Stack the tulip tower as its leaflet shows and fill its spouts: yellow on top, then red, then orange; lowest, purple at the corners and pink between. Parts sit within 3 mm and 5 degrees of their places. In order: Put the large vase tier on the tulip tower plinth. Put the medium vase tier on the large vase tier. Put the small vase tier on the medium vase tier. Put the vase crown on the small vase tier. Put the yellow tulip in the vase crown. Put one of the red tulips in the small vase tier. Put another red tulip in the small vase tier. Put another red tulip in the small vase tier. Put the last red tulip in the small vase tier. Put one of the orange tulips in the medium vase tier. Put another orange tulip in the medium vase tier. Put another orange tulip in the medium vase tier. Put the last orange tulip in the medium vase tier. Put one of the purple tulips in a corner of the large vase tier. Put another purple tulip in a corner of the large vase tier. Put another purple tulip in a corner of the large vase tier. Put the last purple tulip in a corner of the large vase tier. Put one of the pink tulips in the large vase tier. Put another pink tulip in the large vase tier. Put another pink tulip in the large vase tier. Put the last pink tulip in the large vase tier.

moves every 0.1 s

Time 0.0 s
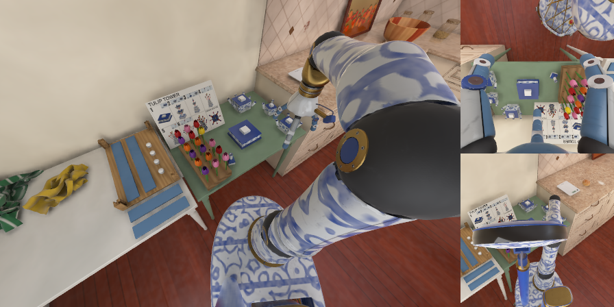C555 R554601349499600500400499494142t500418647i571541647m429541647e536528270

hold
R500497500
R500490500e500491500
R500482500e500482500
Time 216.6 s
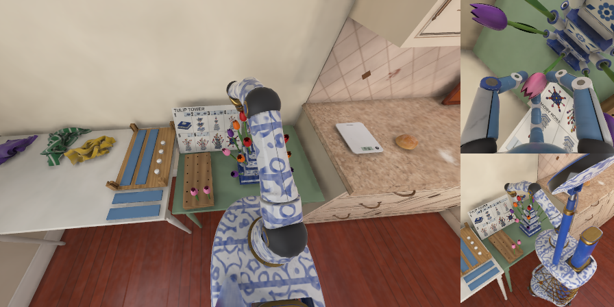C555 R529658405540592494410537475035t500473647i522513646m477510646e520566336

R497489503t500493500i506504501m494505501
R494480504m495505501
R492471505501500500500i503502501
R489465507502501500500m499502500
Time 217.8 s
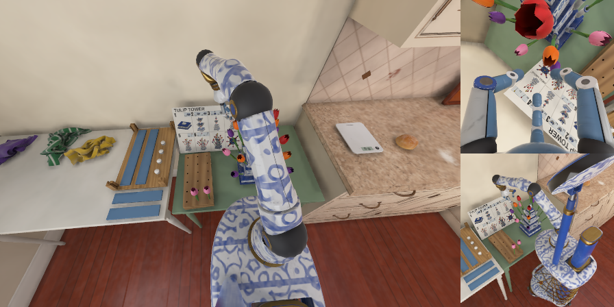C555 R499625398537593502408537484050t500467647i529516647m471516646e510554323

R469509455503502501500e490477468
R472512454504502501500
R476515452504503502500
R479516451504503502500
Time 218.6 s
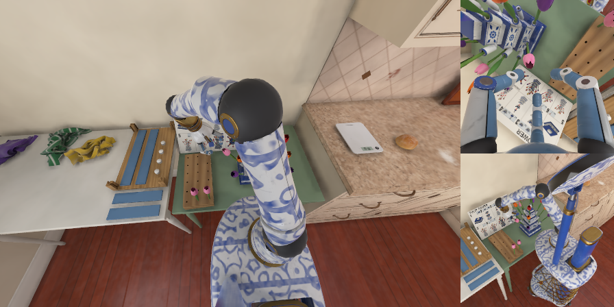C555 R479638357535593513407536497050t500467647i529516647m471516646e506539298

R483518450505503502500
R484518451505503502500
R484519451505503502500
R485519450505504502500
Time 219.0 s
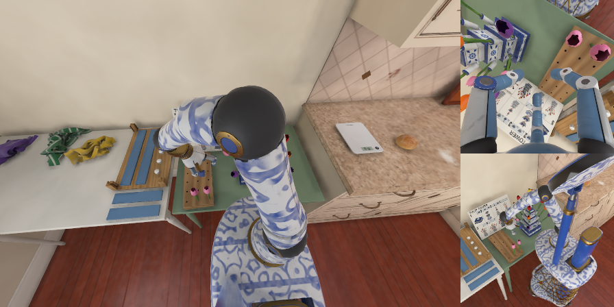C555 R471646336533592520406533504050t500467647i529516647m471516646e504537290

R486520451506504502500
R488520456506504502500
R493519468504503501500
R498516481502502501500
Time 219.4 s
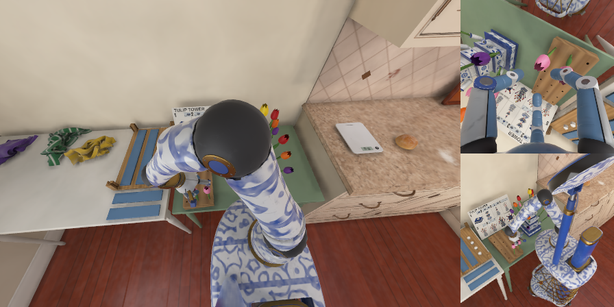C555 R466655318533591527406531512050t500467647i529516647m471516646e498538284

R500510491501501501500
hold
hold
hold
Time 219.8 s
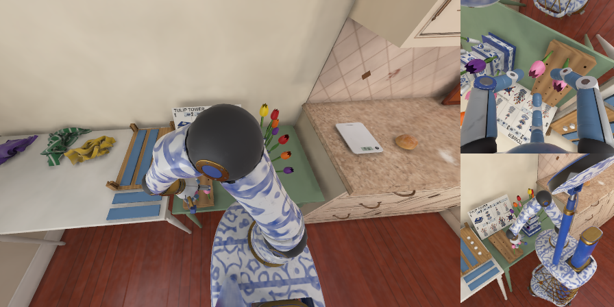C555 R466657315533591527406530513050t500467647i529516647m471516646e497538284

R503509503t500501500i499500500m501500500
R506519505t500504499i494497499m505497499
R507524506t500502500i498499500m502499500
R507524506499501501500t500502500i498499500m502499500
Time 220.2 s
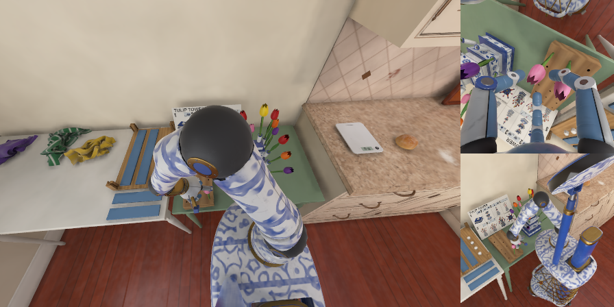C555 R468664317533590527406530513044t500469646i526515646m474515646e493541286

R507521506t500505499i494497498m506497498
R506516505t500501500i498499500m501499500
R504508502i501501501m499501501
R501502500t500498501
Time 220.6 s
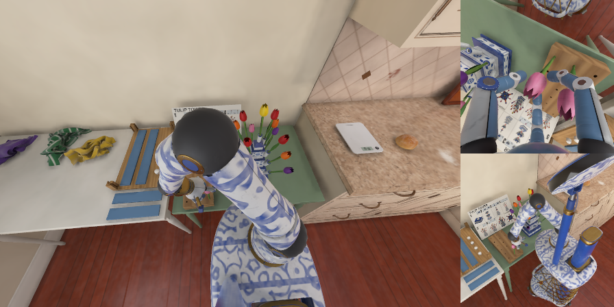C555 R471671319533591526406530514040t500471646i524514646m476514646e490544289

hold
Ri501500500
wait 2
Rt500506500i494497500m505497500
R500499500t500511500i489494500m510494500
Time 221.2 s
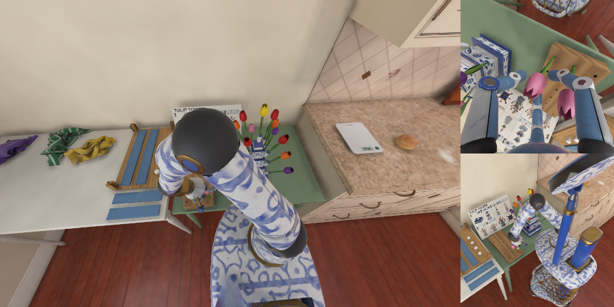C555 R471671319532591526405530514038t500473647i523513647m477514647e490544289

R500498500t500512500i489494500m511493500
Rt500505499i497498499m503498499
R500498500t500503497i496497496m505496496
R500497500t500506496i491495494m510494494
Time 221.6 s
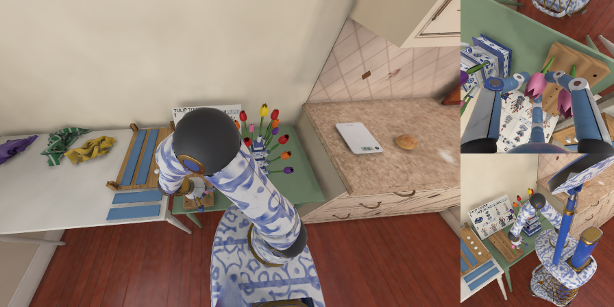C555 R471670319532591526405530514030t500477647i519511647m480512647e490543289

R501491500t500508496i489494494m511493494
R501483500i490495496
R501474500
R500469501
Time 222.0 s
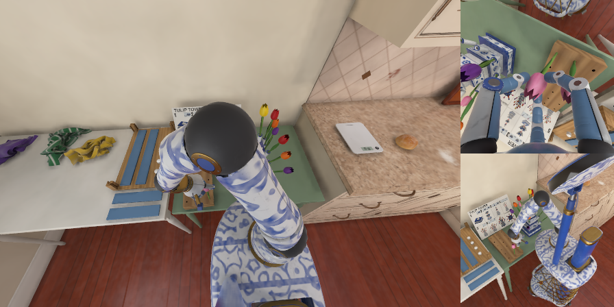C555 R471662319532591526405529514029t500477646i519511646m481512646e495540287

R500473501
R500481500500500499500
R500490500
hold
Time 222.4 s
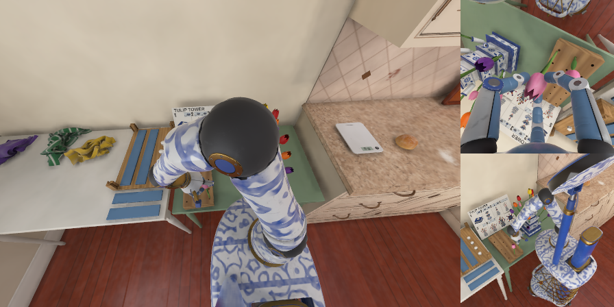C555 R471655319532591526405530514029t500477646i519511646m481512646e501536284

hold
hold
hold
R501487500500501501500
R501472501500503502500m509492495
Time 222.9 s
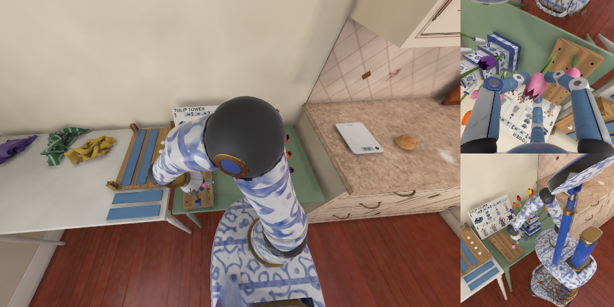C555 R471651319532591526405529515029t500477646i519511646m481512646e503536283

R504458501499504503500
R506451503499504504500
R508448504499505503500
R510447504498505503500
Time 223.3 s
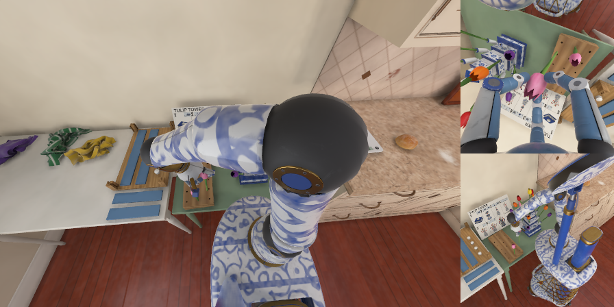C555 R473630320528593522405524520029t500477646i519511646m480511646e517530277

R511447505498504502500
R514448507499503502500
R516449508499503501500
R517449508499503501500
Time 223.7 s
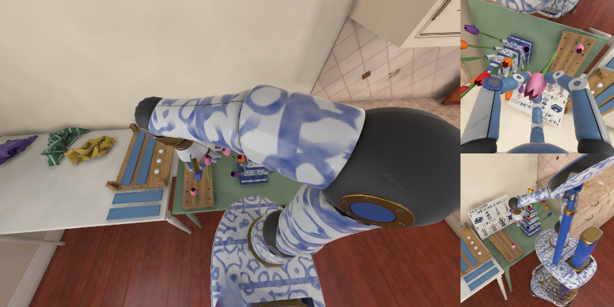C555 R479608323525595519405520524029t500477646i518511646m480511646e529528269

R518450509500503501500
R520451509500503501500
R523452510
R524453512499502500500
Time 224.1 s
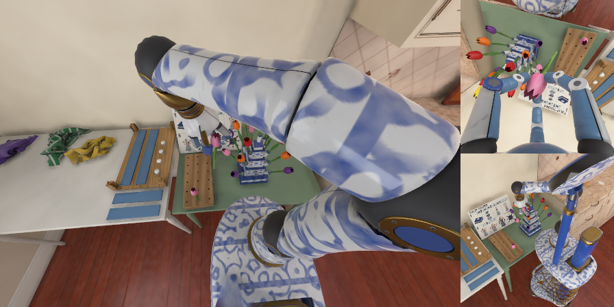C555 R488586327523596518405518527029t500477646i518511646m480511646e536528264

R527455513499503501500
R530457514499503501500e508501499
R534461515499504502500
R537465518499504502500
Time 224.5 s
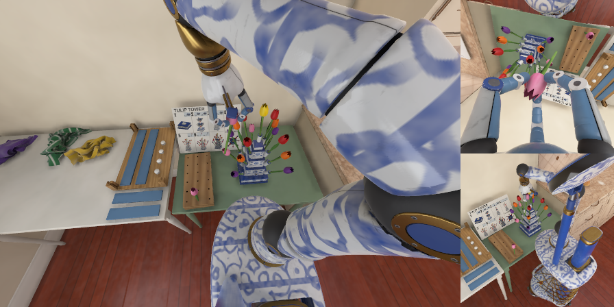C555 R501568333520597515406514531029t500477646i518511646m480511646e540528263

R541471520499505503500
R544478521499506503500
R548487522498506504500
R549494522498507504500
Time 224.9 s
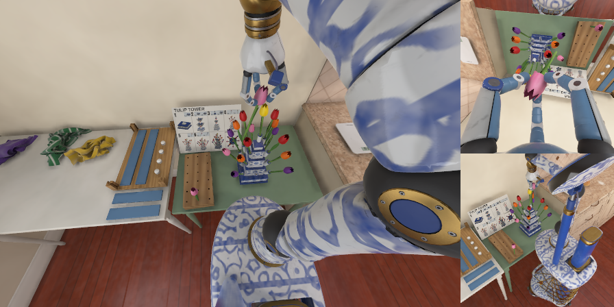C555 R521560342514598511408509538029t500477646i518511646m480511646e540528264

R549502522498507504500
R548509522499507505500
R546517522499507505500
R544523520498506504500
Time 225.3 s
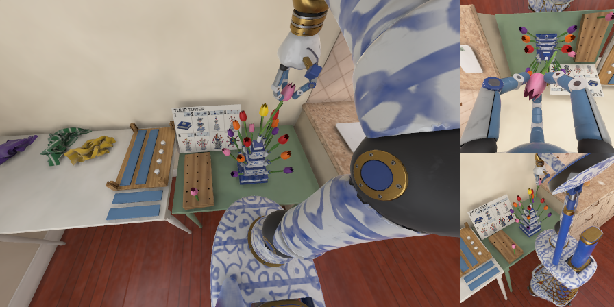C555 R541565350507600507412503547029t500477646i518511646m480511646e539528268

R541529519498506504500
R538534518499506504500
R534539516499506504500
R530542514499505503500
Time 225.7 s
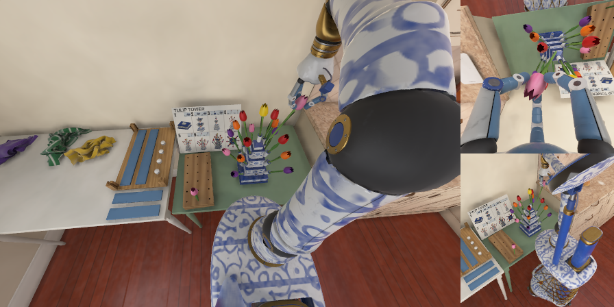C555 R556581358501600504416499554029t500477646i518511646m480511646e536528276

R527545513499504503500
R525547511500504503500
R523549510500504502500i492496497m511493495
R521549510499504502500
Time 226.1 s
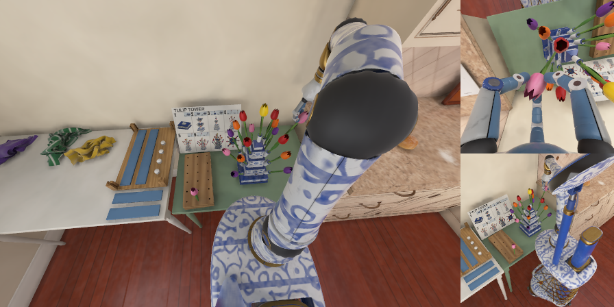C555 R567601362496600502419496559029t500477646i518511646m480511646e534530286

R519550510499504503500e494509533
R519551509500504503500
R518550509500504502500
R517550508499503502500
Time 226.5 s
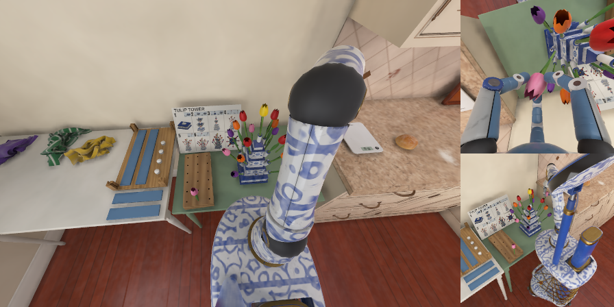C555 R575622366492600501423493564029t500477646i519510646m480511646e533535301

R514548508499503502500
R511544507500503502500
R505532504
R500520501
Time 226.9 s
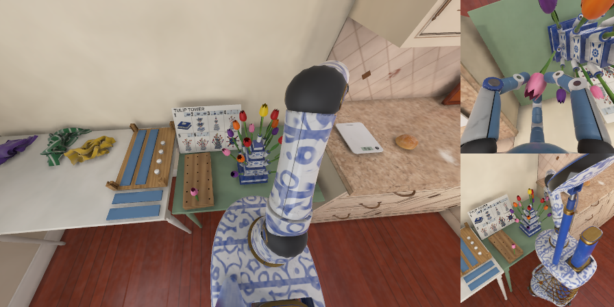C555 R579638368489599500425492566029t500477646i519510646m480511646e536541313

R496512500
R495509500500501500500
R495508500
R496507500e496502503
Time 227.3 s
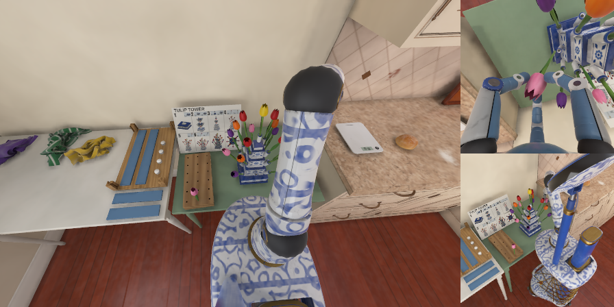C555 R577642368489599501426492567029t500477646i519510646m480511646e536542314

R497504499
hold
hold
hold
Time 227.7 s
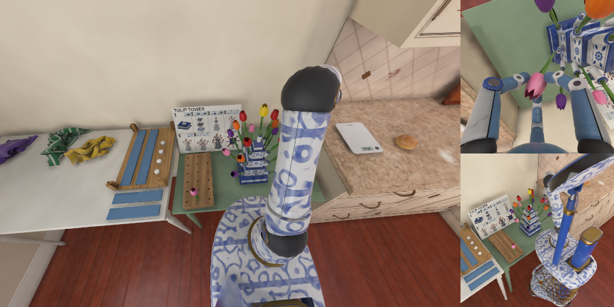C555 R577643368489599501426492567029t500477646i519510646m480511646e535543315

R496501503500500501500
R492503505500500503500
R493506504
R497507502
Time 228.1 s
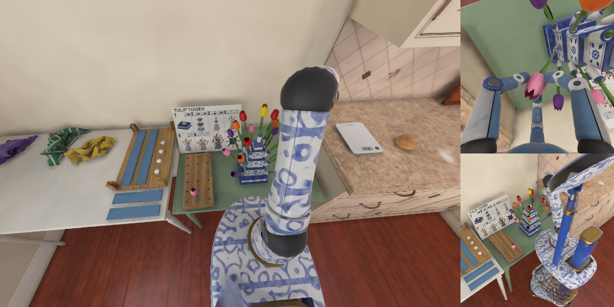C555 R574645370487599501426490567029t500477646i519510646m480511646e535543316

R497508502
R497509502
R496512501500500501500
R496514499500500502500
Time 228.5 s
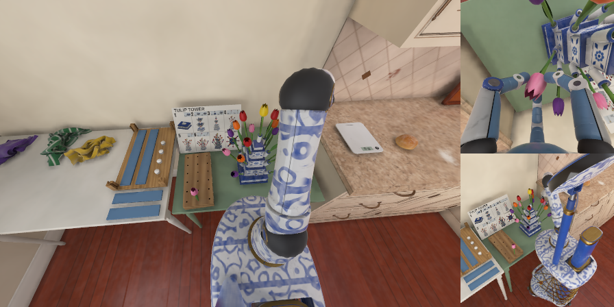C555 R573650370486599500426489567029t500477646i519510646m480511646e535545318

R495517498500500503500
R494519499500500504500
R495517500
R496511500500500502500
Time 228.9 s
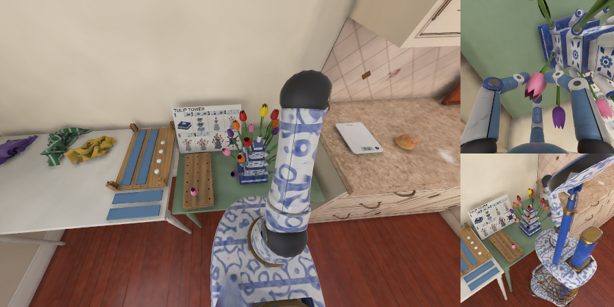C555 R570657370482598500427486567029t500477646i519510646m480511646e537548321

R498505499
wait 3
R499500500t500504499i496499499m506496498
Rt500499500i499500500m501500500
R500499500i501500500m499500500
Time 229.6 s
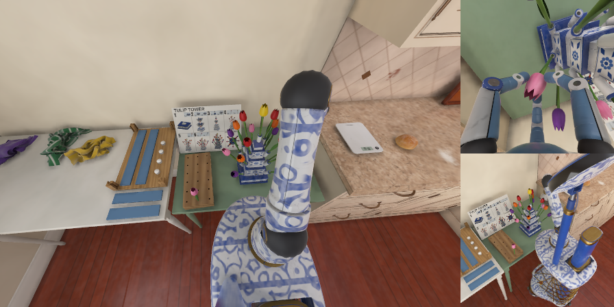C555 R570657370481598500427486567031t500476646i519511647m479512647e537548322

Rt500499500i502501500m499501500
R500499500t500498500i502501500m498501500
R501497500t500497500i502502500m498501500
R504489500t500492500i508505500m493504500
R507480500i508505500
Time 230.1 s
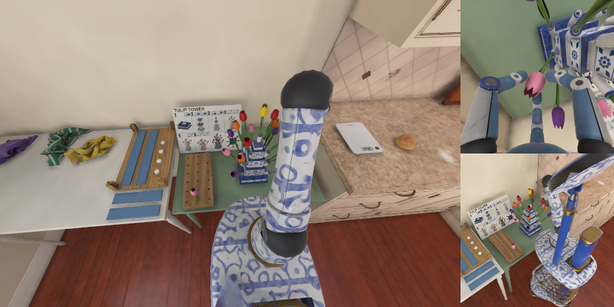C555 R571655370481598500427486567039t500472647i523513647m476514647e537547321

R508475500499501499500e497495493
R508472500498502498500t500498500e495495493
R509463499497504497500e495492489
R510454496496507496500e495489485
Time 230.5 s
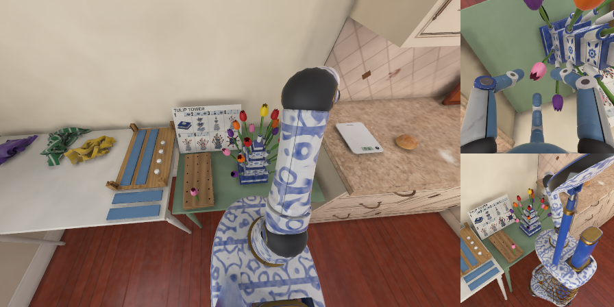C555 R575642370484599499429489569050t500467647i529517647m471516647e536544316

R509450490495508496500e494487482
R505449485495507496500e494486478
R499452477496506496500
R493457470496505497500
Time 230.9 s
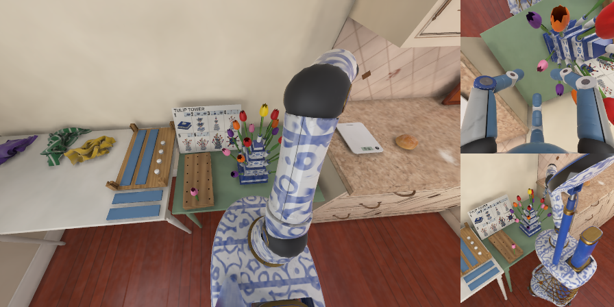C555 R577621363490599495436498577051t500467647i529517647m471516647e533537305

R486464462497504498500
R480471458498502499500
R475479456498501499500
R471485457498501499500
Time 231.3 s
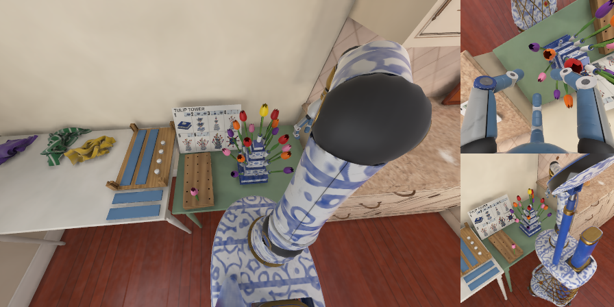C555 R569608346492599493440501580051t500467647i529517647m471516647e536529280

R465489460497503499500
R460491463496505498500
R455495468495506496500
R451499474494508495500
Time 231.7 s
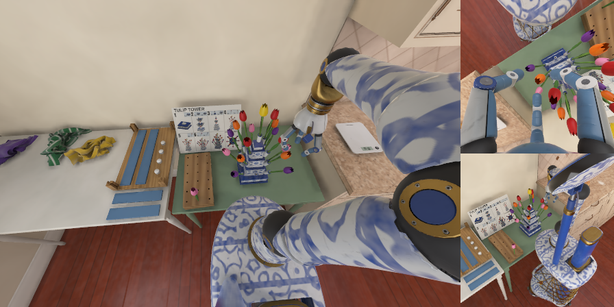C555 R552604330496599489445507583051t500467647i529517647m471516647e546530257

R448502480493509495500
R446505484493510495500
R445508489493512494500
R445511492492512494500
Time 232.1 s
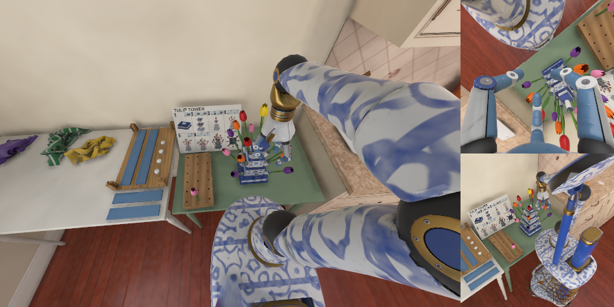C555 R530606323503598480460519590051t500467647i529517647m471516647e544529257

R446515495492512494500
R447518497492513494500
R447522499493513494500
R449526501493512494500
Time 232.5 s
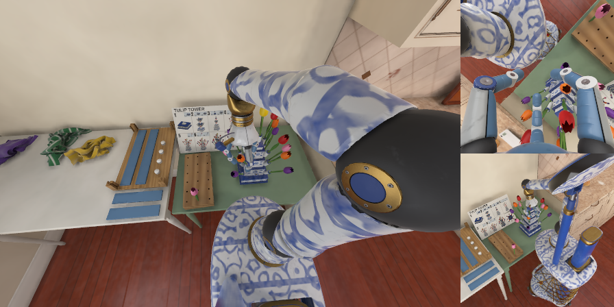C555 R507613322509594468480533592051t500467647i529517647m471516647e533528270

R451529502493512494500
R453532503493513494500
R455534505493513494500
R456536506493512494500e457519538
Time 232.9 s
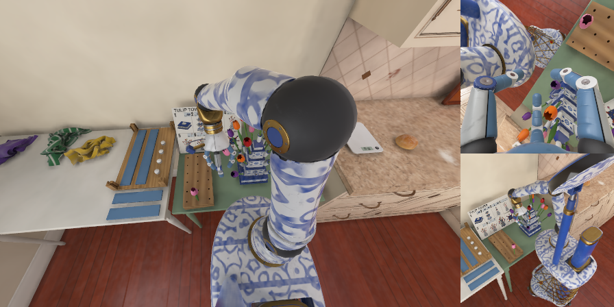C555 R488626323512589456501544590051t500467647i529517647m471516647e518532288

R458538507493512494500
R459539507494512494500
R461540507494512494500
R461540507494511494500
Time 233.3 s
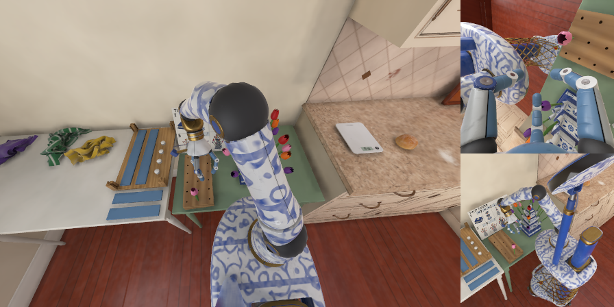C555 R470642326514583445521552583051t500467647i529517647m471516647e500544304

R463539506494511495500
R467537504495510496500
R476530501497508497500
R485521499498505498500
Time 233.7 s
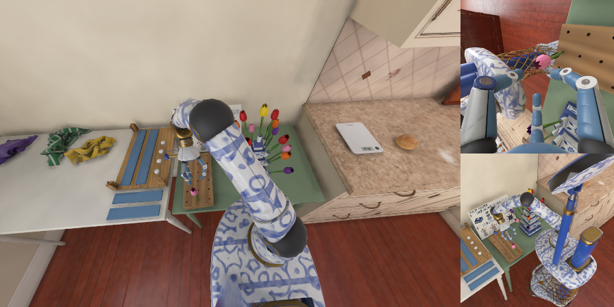C555 R457657327512577437536555575051t500467647i529517647m471516647e488559314

R492511498
R498504499
R500501500
hold
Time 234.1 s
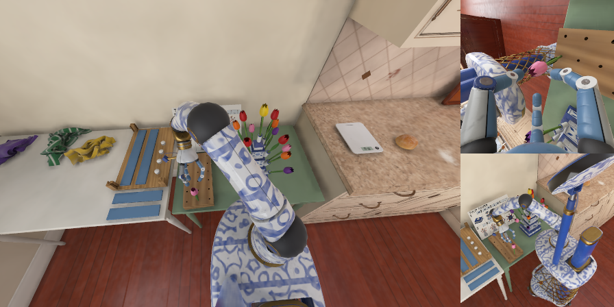C555 R455660327511576437538556574051t500467647i529517647m471516647e487561316

R500500500500501500500
hold
R501504497t500501500i499499500m502499500
R502512492t500505499i494497498m506497498
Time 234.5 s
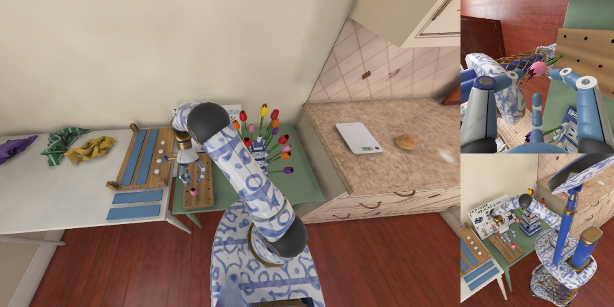C555 R455660327511576436538556574050t500467647i529517647m471516647e487561316

R504518487t500502500i498499500m502499500
R504520485t500502500i497499500m503499500
R503519485t500505499i494497499m506497499
R503516488t500501500i499499500m502499500
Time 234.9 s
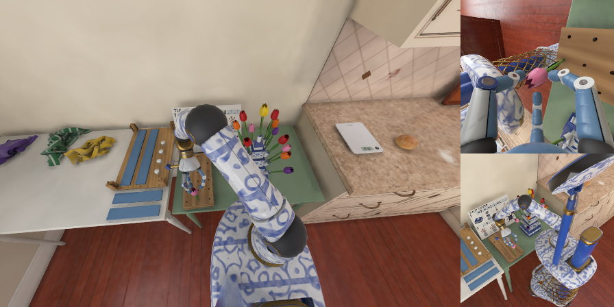C555 R456668321511576436538556573041t500471646i524514646m476514646e485563315

R502510492i502501501m498501501
R501504496t500498501
hold
hold
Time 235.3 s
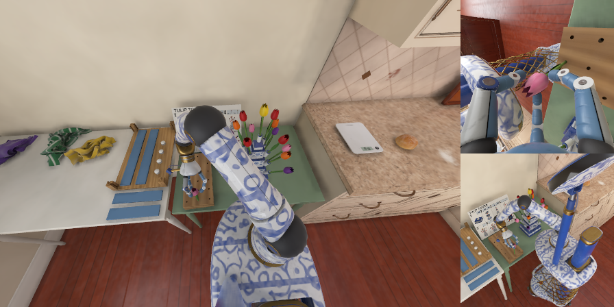C555 R457671319511576436538556574044t500470647i526515647m474515647e485563315

hold
R500499500t500506500i495497500m506497500
R500498500t500511500i490494500m511494500
Rt500513500i489493500m511493500
Rt500501499i497498499m502499499
